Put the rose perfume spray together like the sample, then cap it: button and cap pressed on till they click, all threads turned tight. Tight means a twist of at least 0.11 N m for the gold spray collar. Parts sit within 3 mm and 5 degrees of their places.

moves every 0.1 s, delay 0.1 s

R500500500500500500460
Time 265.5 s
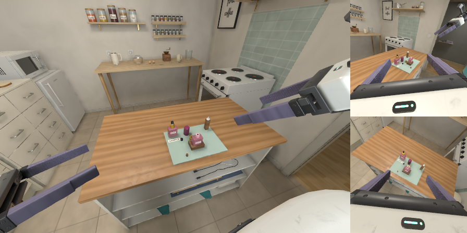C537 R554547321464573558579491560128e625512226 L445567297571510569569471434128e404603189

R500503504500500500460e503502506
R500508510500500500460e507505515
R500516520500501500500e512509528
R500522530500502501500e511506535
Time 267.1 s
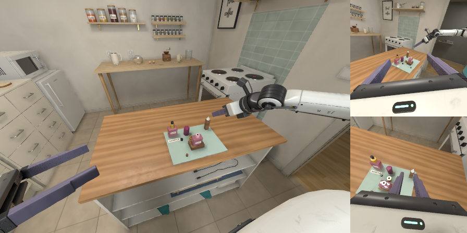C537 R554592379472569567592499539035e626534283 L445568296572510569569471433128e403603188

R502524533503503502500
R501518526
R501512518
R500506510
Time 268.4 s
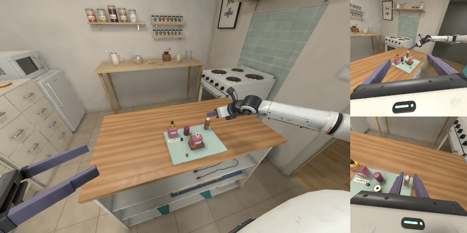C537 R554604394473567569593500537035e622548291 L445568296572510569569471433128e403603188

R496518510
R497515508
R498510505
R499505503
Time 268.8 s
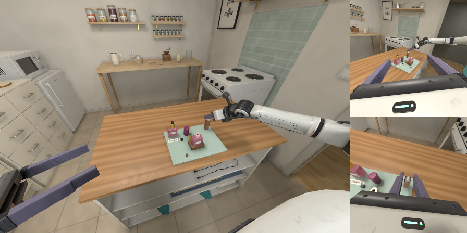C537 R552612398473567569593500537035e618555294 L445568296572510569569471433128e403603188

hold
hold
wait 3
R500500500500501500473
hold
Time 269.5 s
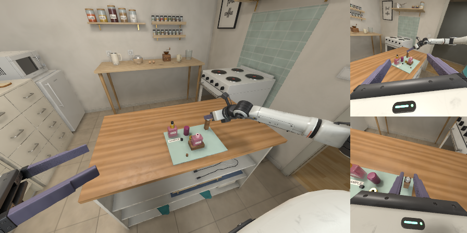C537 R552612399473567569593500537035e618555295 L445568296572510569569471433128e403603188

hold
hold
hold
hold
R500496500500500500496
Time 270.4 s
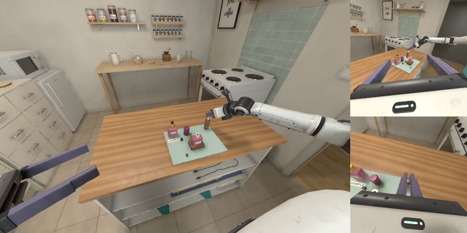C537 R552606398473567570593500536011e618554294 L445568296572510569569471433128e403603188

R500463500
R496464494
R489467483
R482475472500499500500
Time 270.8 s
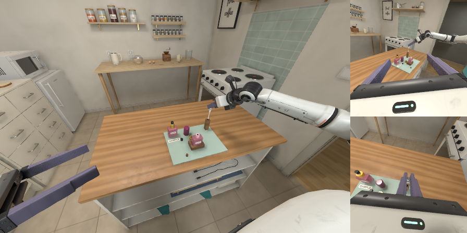C537 R549588395473567570593500536011e619549294 L445568296572510569569471433128e403603188

R477486464
R474495459
R473500458
R475502460
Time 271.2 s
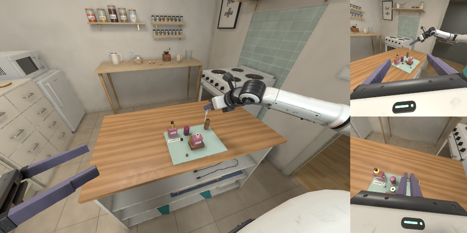C537 R540585380473566570593500536011e621547292 L445568296572510569569471433128e403603188

R477503464
R481505470
R486508478
R491508487
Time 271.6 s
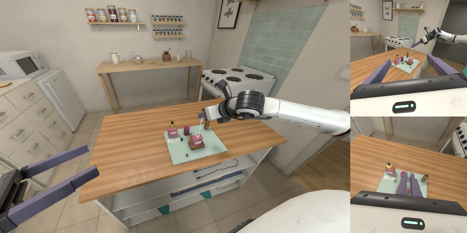C537 R531586366473566570593500537011e620548293 L445568296572510569569471433128e403603188

R496507494
R499505498
hold
hold
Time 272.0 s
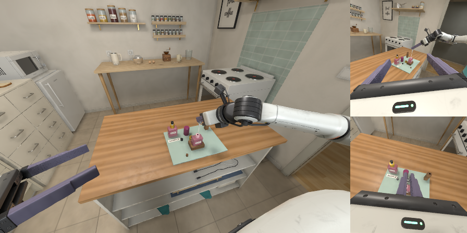C537 R529589363473567569593500537011e619550294 L445568296572510569569471433128e403603188

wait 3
R499506500
R499513500
R500518501
R500521500
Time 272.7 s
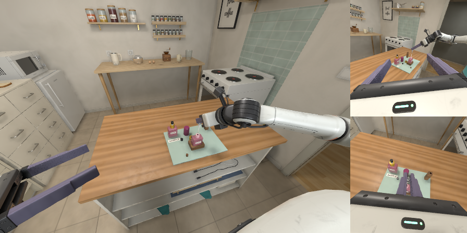C537 R529591363473567569593500537011e619551294 L445568296572510569569471433128e403603188

R500523500
R500523500
R500521500
R500517500
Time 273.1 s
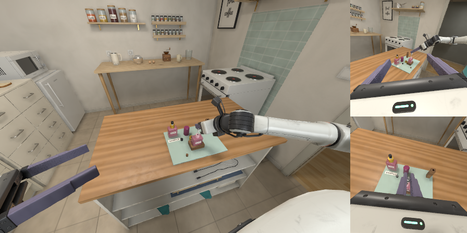C537 R529601363473567569593500537011e619554293 L445568296572510569569471433128e403603188

R500515500
R500514499
R500511499
R500508500
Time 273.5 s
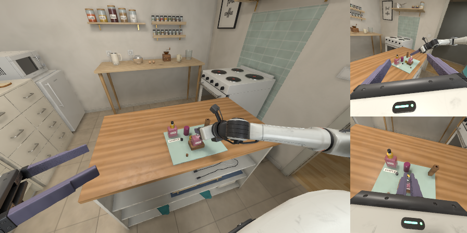C537 R529609363473567569593500537011e619556293 L445568296572510569569471433128e403603188

R500505500
hold
hold
R500501500500500500523
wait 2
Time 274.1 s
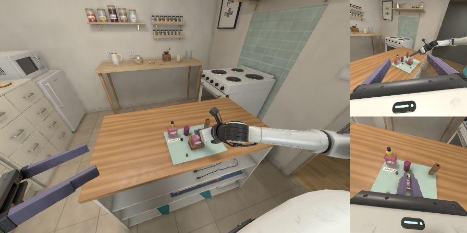C537 R529610363472566570593500537011e619557293 L445568296572510569569471433128e403603188

hold
hold
hold
hold
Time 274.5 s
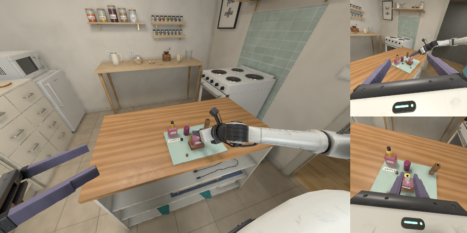C537 R529611364472567569593500537034e619557294 L445568297571510569569471434128e404603188

hold
R500492500500500500508
R500486502
R498488509495500497500
R495496515488501495500
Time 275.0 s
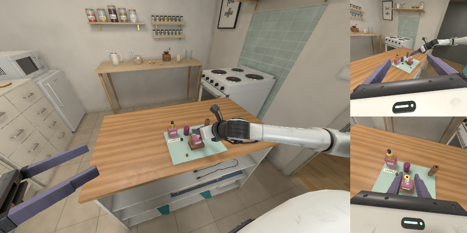C537 R529606365474569568593499537042e617557294 L445567296572510569569471433128e403603188

R493507516482501493500
R494515513477501491500
R495517510475501490500e459512533
R496517508475501491500
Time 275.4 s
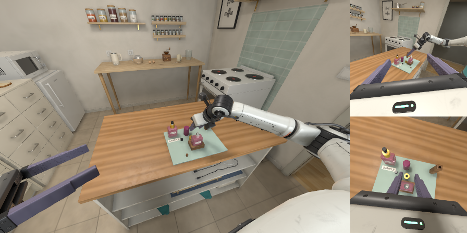C537 R526611371484589542594500535042e602564307 L445568296572510569569471433128e403603188

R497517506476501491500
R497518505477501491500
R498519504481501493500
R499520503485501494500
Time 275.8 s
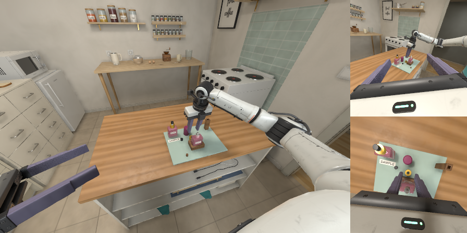C537 R525618374495599512594500535042e587565317 L445568297571510569569471434128e403603189

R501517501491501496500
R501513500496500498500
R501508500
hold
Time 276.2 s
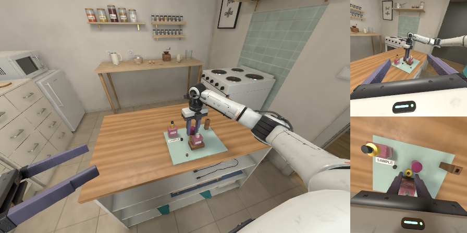C537 R525625374500600499594500535042e577566321 L445568297571510569569471434128e404603189

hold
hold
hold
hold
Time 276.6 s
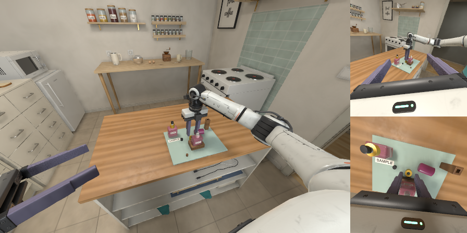C537 R525625374500600500594500535042e577566321 L445568297571510569569471434128e404603189

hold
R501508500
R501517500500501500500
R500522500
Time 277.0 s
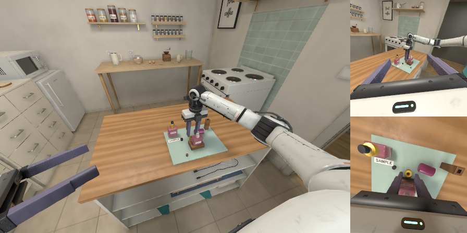C537 R525627374500600500594500535042e577567321 L445568297571510569569471434128e404603189

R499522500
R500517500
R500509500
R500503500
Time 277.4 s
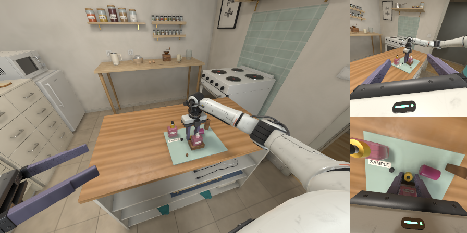C537 R525635374500600500594500534042e576570319 L445568297571510569569471434128e404603189

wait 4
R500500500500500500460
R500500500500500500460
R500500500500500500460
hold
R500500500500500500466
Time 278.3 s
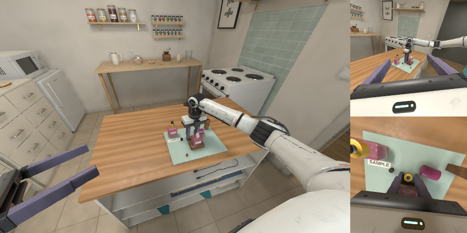C537 R525636374500600500594500534034e576570319 L445568297571510569569471434128e404603189

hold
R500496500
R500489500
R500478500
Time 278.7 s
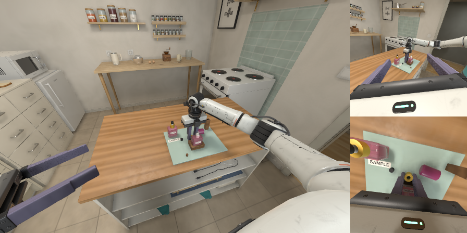C537 R525635374500600500594500534028e576570319 L445568297571510569569471434128e404603189

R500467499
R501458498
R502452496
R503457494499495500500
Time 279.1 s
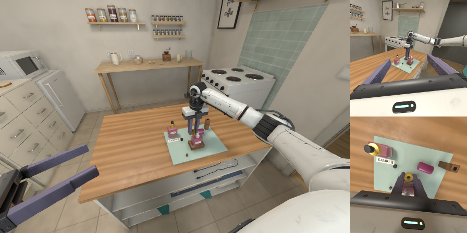C537 R525616373500600501594500534028e578563321 L445568297571510569569471434128e404603189

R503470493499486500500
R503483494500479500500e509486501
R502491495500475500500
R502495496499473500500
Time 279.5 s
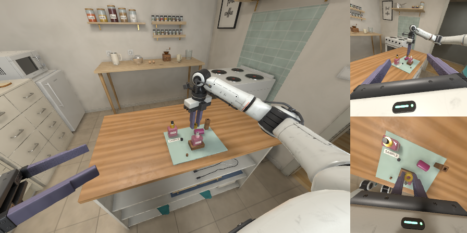C537 R527607371500600501584500555028e581558322 L445568297571510569569471434128e404603189

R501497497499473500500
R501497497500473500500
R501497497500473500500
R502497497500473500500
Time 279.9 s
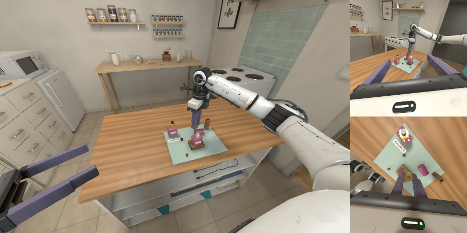C537 R527606369500600500554500584028e582556322 L445567297571510569569471434128e404603189

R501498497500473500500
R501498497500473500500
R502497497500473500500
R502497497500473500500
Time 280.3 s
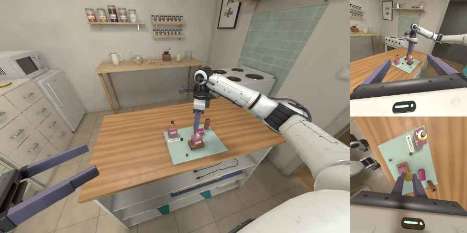C537 R528605368500600500516500599028e584555322 L445567297571510569569471434128e404603189

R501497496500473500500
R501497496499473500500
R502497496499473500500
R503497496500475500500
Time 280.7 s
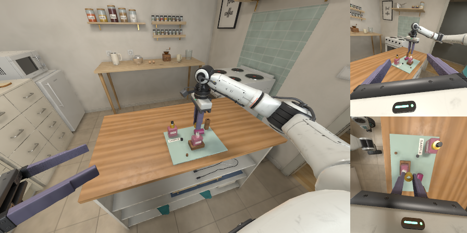C537 R528603366500600499470501596028e586554321 L445567297571510569569471434128e404603189

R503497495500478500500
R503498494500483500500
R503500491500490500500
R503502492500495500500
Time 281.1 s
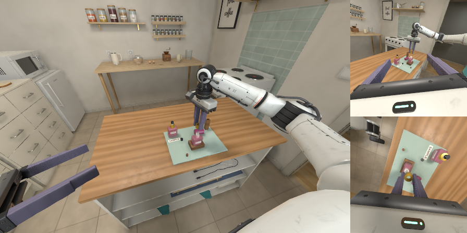C537 R530602364500600500448500585028e588553321 L445567297571510569569471434128e404603189

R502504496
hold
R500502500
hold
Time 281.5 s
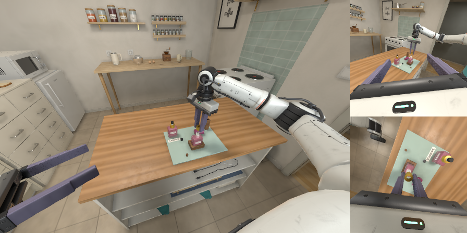C537 R530604362500600500446500584028e590553320 L445567297571510569569471434128e404603189

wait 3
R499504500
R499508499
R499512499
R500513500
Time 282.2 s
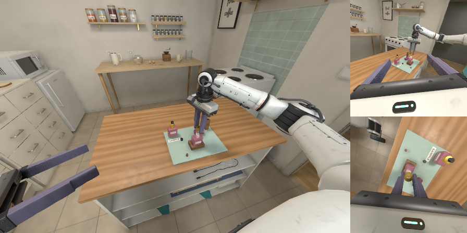C537 R530606362500600500446500584028e590555319 L445567297571510569569471434128e404603189

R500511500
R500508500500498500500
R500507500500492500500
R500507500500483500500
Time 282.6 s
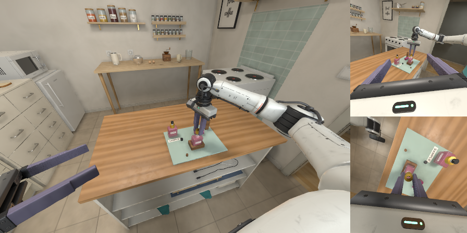C537 R530610362500600500445500583028e590556319 L445567297571510569569471434128e403603189

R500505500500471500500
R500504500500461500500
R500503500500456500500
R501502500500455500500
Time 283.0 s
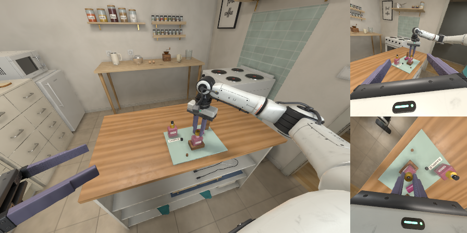C537 R530612362500600500416500554028e590556319 L445567297571510569569471434128e403603189

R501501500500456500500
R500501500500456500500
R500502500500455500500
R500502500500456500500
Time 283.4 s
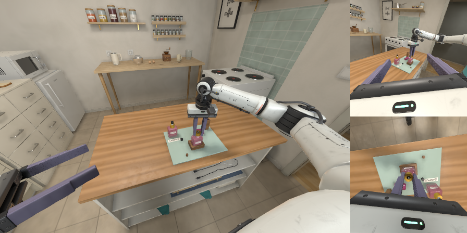C537 R530613362500600500400500490028e591555319 L445567297571510569569471434128e403603189

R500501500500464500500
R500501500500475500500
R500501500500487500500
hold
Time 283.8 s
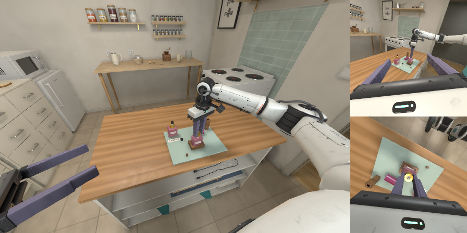C537 R530614362500600500419500441028e591554319 L445567297571510569569471434128e404603189

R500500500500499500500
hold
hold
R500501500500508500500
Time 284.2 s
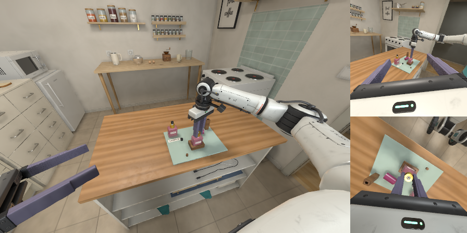C537 R530614362500600500422500437028e591554319 L445567297571510569569471434128e404603189

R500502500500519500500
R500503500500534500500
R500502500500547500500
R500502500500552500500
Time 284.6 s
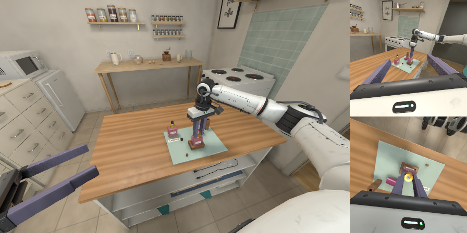C537 R530615362500600500407500462028e591555319 L445567297571510569569471434128e403603189

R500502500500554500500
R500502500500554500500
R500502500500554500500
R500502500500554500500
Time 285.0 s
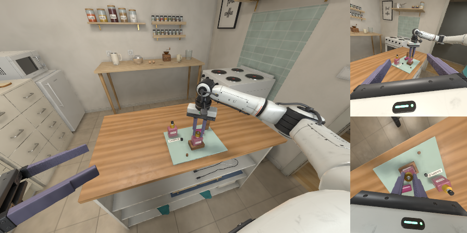C537 R530615362500600500408500540028e591557319 L445567297571510569569471434128e404603189

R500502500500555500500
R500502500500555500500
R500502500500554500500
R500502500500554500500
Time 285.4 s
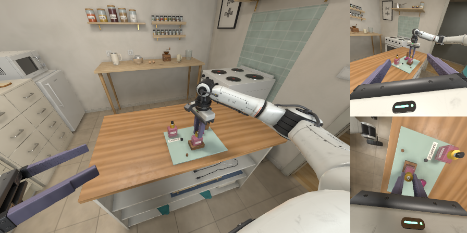C537 R530615362500600500467500594028e590558318 L445567297571510569569471434128e404603189

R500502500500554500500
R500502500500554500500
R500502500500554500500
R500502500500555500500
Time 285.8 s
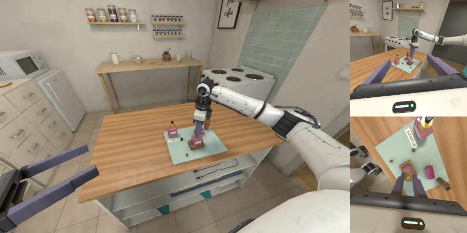C537 R530615362500600500545500589028e590560318 L445567297571510569569471434128e404603189

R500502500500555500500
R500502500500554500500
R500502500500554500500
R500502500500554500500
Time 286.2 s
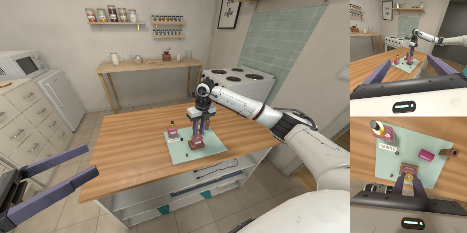C537 R530615362500600500596500528028e589562318 L445567297571510569569471434128e404603189

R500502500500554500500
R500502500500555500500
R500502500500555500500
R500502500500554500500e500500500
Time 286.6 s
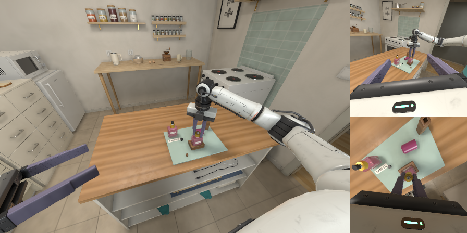C537 R530615362500600500586500449028e588564317 L445567297571510569569471434128e404603189

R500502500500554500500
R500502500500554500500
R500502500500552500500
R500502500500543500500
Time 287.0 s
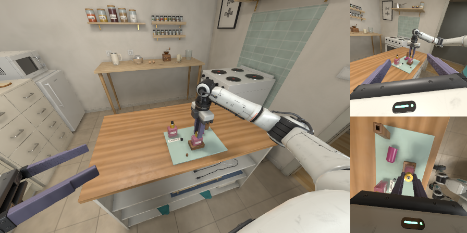C537 R530615362500600500522500402028e588565317 L445567297571510569569471434128e404603189

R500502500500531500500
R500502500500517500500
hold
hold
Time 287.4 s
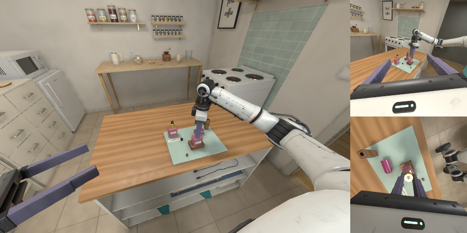C537 R530615362500600500474500404028e587566317 L445568297571510569569471434128e404603189

R500502500500499500511
hold
hold
hold
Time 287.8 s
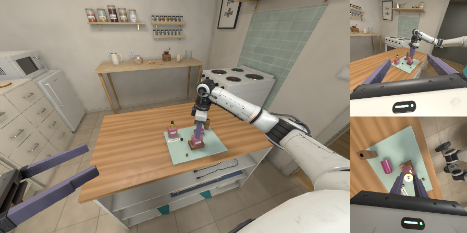C537 R530616362500600500474500404039e587567317 L445568297571510569569471434128e404603189

R500500500500499500500
R500499500500492500500
R499499500500482500500
R499500500500467500500
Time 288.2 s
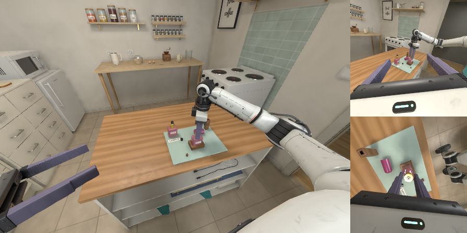C537 R530616362500600500487500401039e587566317 L445567297571510569569471434128e404603189

R500500500500454500500
R500500500500448500500
R500500500500446500500
R500500501500446500500
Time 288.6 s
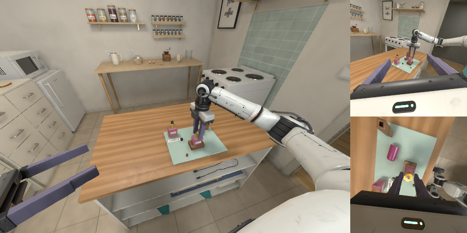C537 R530616362500600500549500413039e588564317 L445567297571510569569471434128e403603189

R500500501500446500500
R500500500500446500500
R500500500500447501500
R500500500500447501500
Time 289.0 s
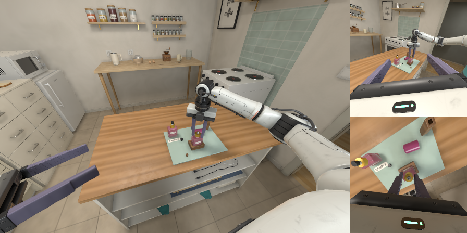C537 R530616362500600500597500475039e589562318 L445567297571510569569471434128e404603189

R500500500500446500500
R500500500500446500500
R500500500500447500500
R501500500500447500500
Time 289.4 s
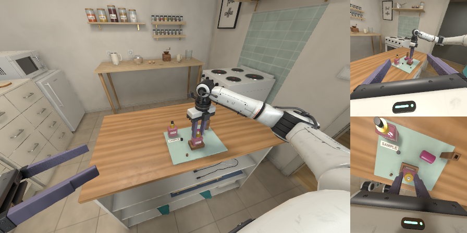C537 R530616362500600500579500561039e590560318 L445568297571510569569471434128e404603189

R500499500500446500500
R500500500500446500500
R500500500500446500500
R500500500499446500500
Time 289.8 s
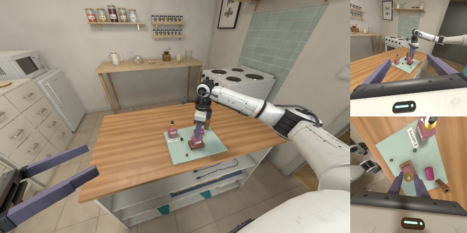C537 R530616362500600500520500598039e590558318 L445568297571510569569471434128e404603189

R500500500499447500500
R499500500500447500500
R500500500500446500500
R500500500500446501500
